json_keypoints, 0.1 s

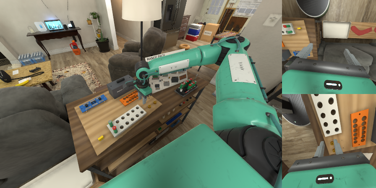R 475 -228 148, -1 0 -100, 99 15 -1, 33. L 405 350 367, 0 0 -100, 0 100 0, 110. Base. Head -28 45. Camera 126 -37 599, 63 -33 -71, -46 -89 0
{"right": {"points": [475.5, -228.3, 268.4, 448.5, -232.0, 148.6, 500.7, -224.3, 148.2]}, "left": {"points": [405.3, 349.6, 486.5, 405.0, 414.6, 366.5, 405.0, 284.6, 366.5]}, "base": [0.0, 0.0, 0.000], "head": [-0.481, 0.785]}

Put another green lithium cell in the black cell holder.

{"right": {"points": [473.5, -175.7, 265.5, 446.6, -179.1, 145.7, 498.8, -171.4, 145.4]}, "left": {"points": [405.0, 350.2, 486.1, 404.8, 415.1, 366.1, 404.8, 285.1, 366.2]}, "head": [-0.479, 0.785]}
